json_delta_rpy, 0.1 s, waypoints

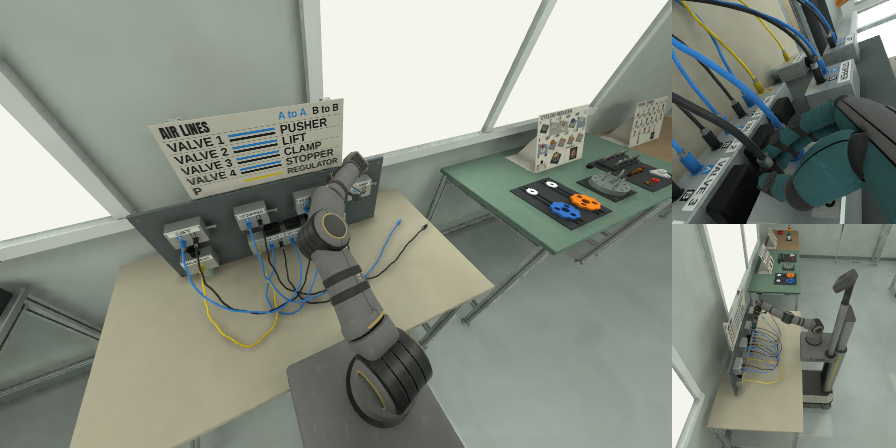R 590 -48 219, 32 5 -95, 1 100 5, 8, tips 13 29 104, 22 48 105, 9 50 105. Base. Camera 14 127 758, 64 -28 -72, -40 -92 0

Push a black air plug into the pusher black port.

{"arm": {"position": {"x": 6.3, "y": -0.5, "z": 2.0}, "rotation": {"roll": 0.0, "pitch": 0.0, "yaw": 0.3}, "grip": 0.00, "thumb": {"thumb_x": 4.0, "thumb_y": 27.0, "thumb_z": -13.0}, "index": {"index_x": -4.8, "index_y": -14.2, "index_z": -6.3}, "middle": {"middle_x": -4.5, "middle_y": -15.1, "middle_z": -7.5}}, "base": {"forward": 0.3, "left": -1.0, "turn_left": 0.0}}
